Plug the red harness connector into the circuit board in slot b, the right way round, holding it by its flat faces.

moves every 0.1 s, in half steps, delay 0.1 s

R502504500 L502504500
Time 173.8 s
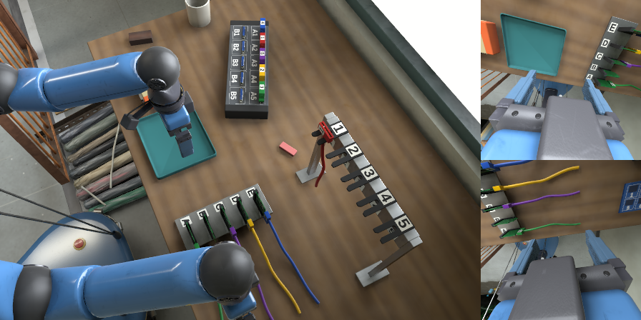C563 R494698279500600500545500411094e419662274 L462698367500600500545500411094e386654368

B502500497
B509500489
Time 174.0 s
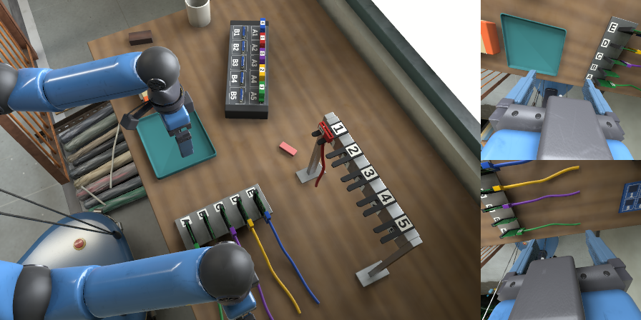C563 R494698278500600500545500411094e419662274 L463698366500600500545500411094e386654368

B517500479
B523499471
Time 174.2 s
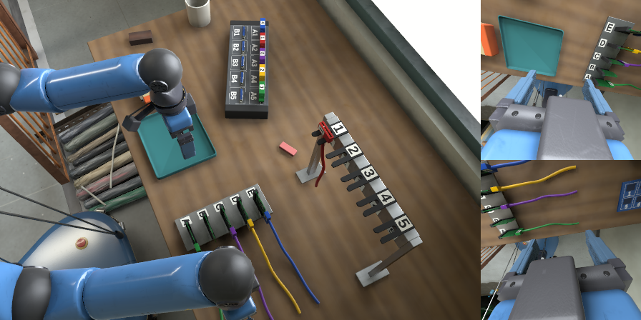C563 R495698275501600500542500409094e421662273 L467698364501600500542500409094e391654368

B527499466
B528499464
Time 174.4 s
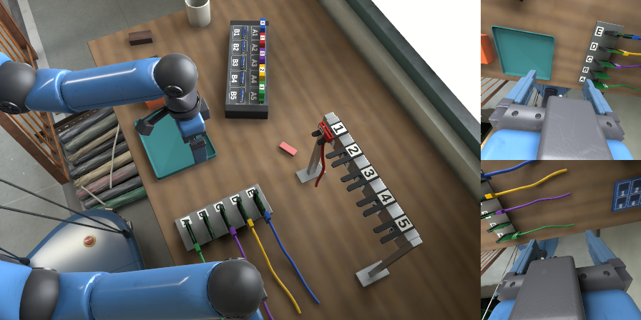C563 R500699272500600500537500407094e424662272 L476699362500600500538500407094e399654368

R499502494 B525499464
B521499471
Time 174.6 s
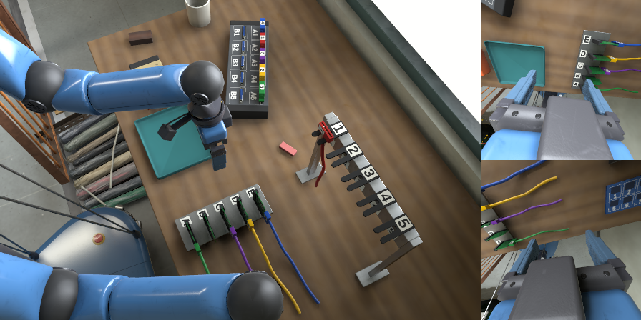C563 R504700267499600499533500406094e425662271 L484700358499600499533500406094e403655368

B515499480
B508500490
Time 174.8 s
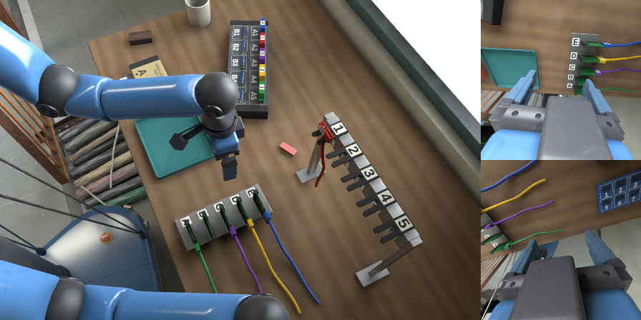C563 R505699260500600500529500404094e427663269 L489699352500600500529500404094e409655367

hold
hold
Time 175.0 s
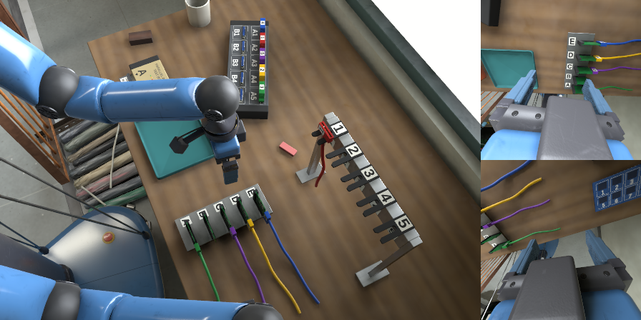C563 R504699260500600500528500404094e428662268 L489699352500600500528500404094e412655366

hold
L500498498
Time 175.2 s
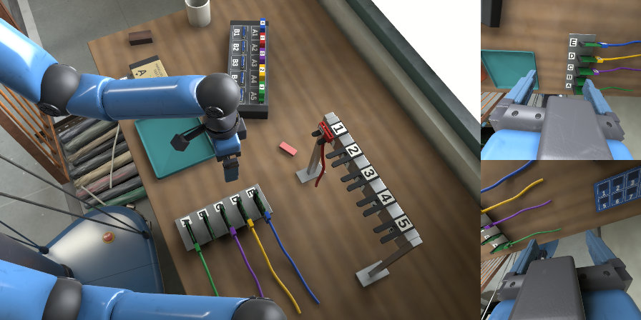C563 R505699261500600500528500404094e428662269 L489699353500600500528500404094e412655367

hold
hold
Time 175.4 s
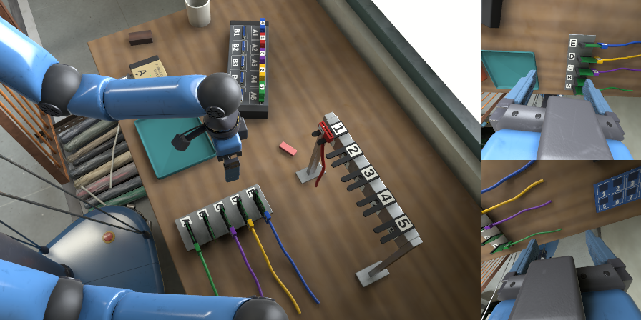C563 R505699260500600500528500404094e428662269 L489699352500600500528500404094e412655367

hold
hold
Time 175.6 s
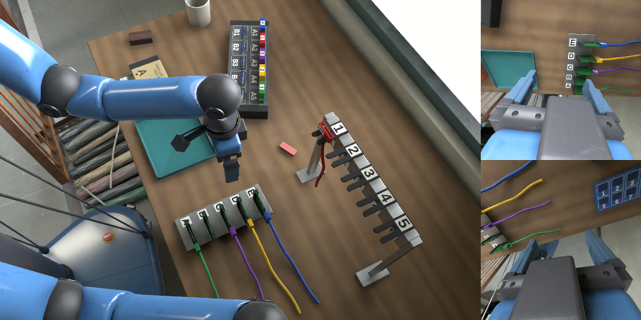C563 R504699260500600500528500404094e428662269 L489699352500600500528500404094e412655367

hold
L504498501496494501460
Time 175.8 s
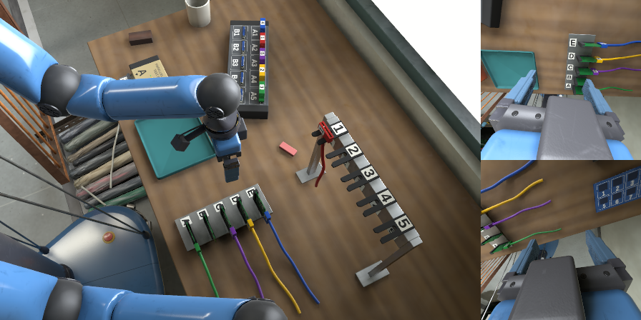C563 R504699260500600500528500404094e428662269 L489699352500600500528500404094e412655367

L511496498491488502460
L518490500487480503460
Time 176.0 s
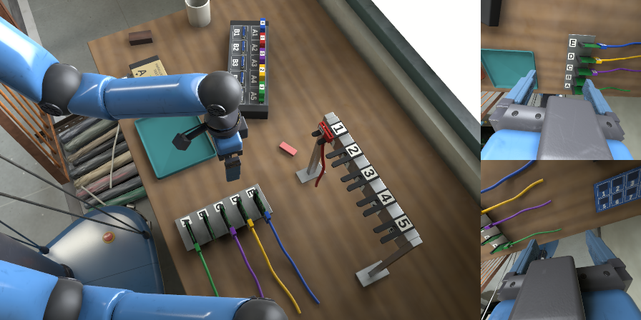C563 R505699260500600500528500404094e428662269 L490698352500600498531498405094e412655367

L524484502480470506500
L534476504471462508460
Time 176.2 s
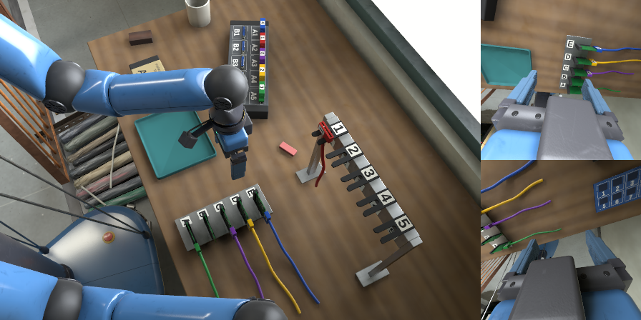C563 R504699260500600500528500404094e428662269 L492697352499600492540493409083e415653368

L540466505468456507460
L543458508468452507473
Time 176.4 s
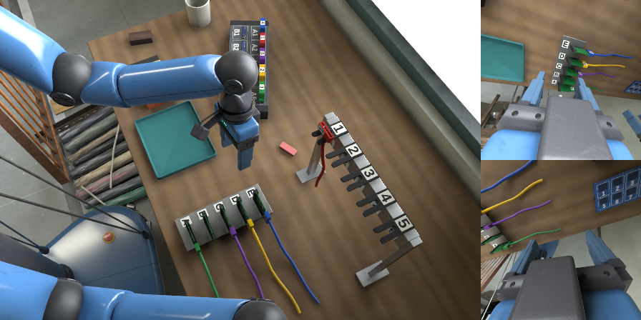C563 R504699260500600500528500404094e428662269 L496694353498598480554485417054e418651370

L543452510467452509500
L542448512465454508500
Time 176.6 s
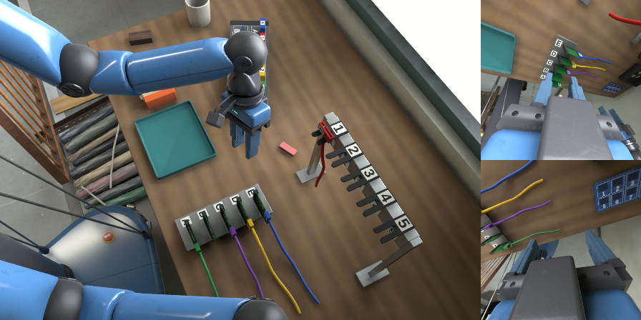C563 R505699260500600500528500404094e428662269 L503688354500594465572476435034e424647375

L544444513465454508500
L546440515465454510500
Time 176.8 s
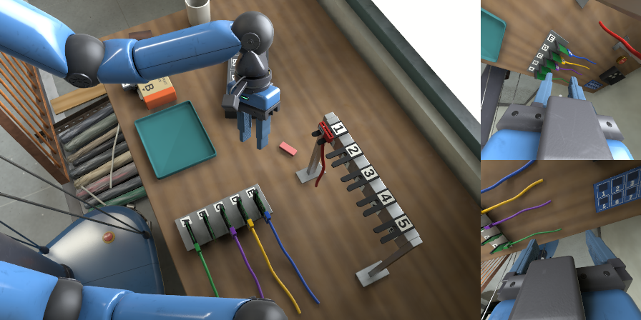C563 R505699260500600500528500404094e428662269 L506684355503590456580472448034e425646377

L545440517463456510500
L546442515462456511500
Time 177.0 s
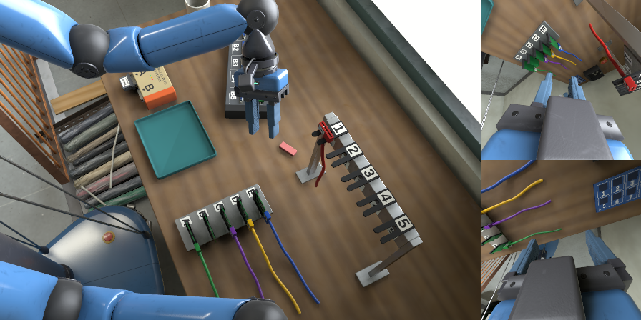C563 R504699260500600500528500404094e428662269 L511677357508583445589469467034e428643381

L548444514462456513500
L551448512464456514500
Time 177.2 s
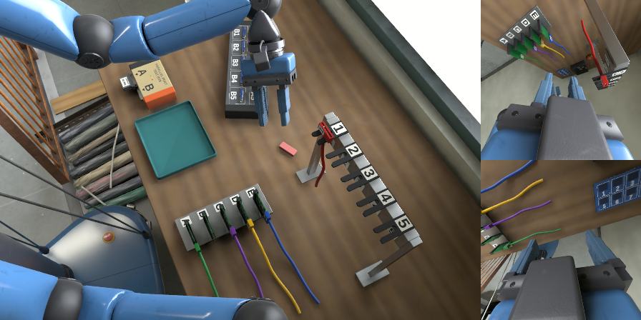C563 R505699260500600500528500404094e428662269 L517671358515575436595470487034e429641384

L551454510463458516500
L550464506463460518500
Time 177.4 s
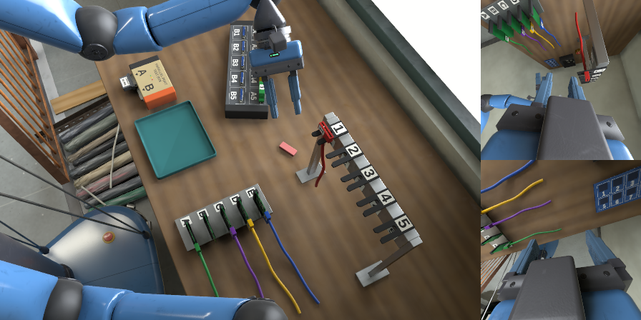C563 R505699260500600500528500404094e428662269 L522665360522567429597476507034e431639387

L549474503467464519500
L543488500473470516500
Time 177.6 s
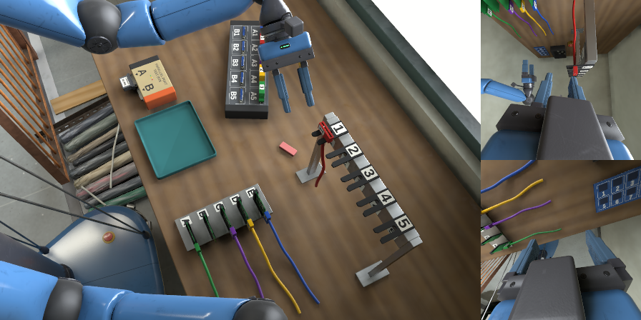C563 R505699260500600500528500404094e428662269 L529661360529557423595488527034e434635390

L536496496478474513500
L524502495486482509500
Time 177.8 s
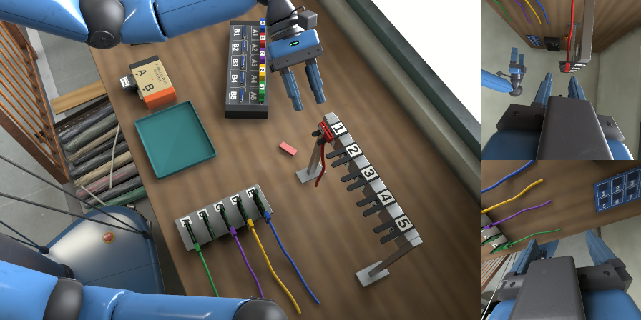C563 R505699260500600500528500404094e428662269 L533661360534552421593496537034e435634390

L515502496492490506500
L507500498497494503500
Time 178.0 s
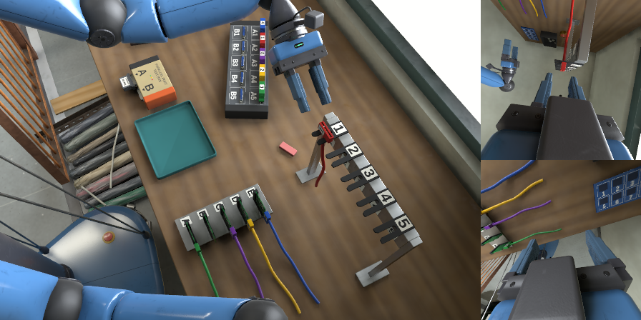C563 R505699260500600500528500404094e428662269 L535661360535550421591499540034e435633390

hold
hold
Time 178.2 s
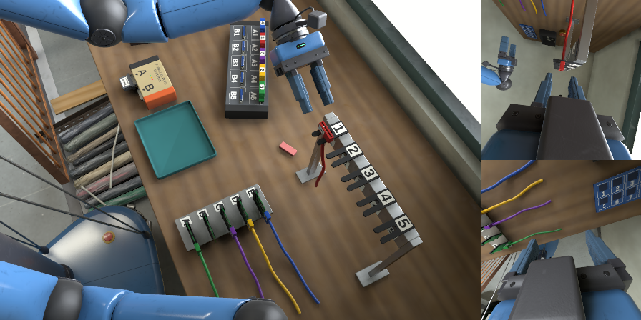C563 R505699260500600500528500404094e428662269 L535661359536550421591500542034e436633390

hold
hold
L502506492
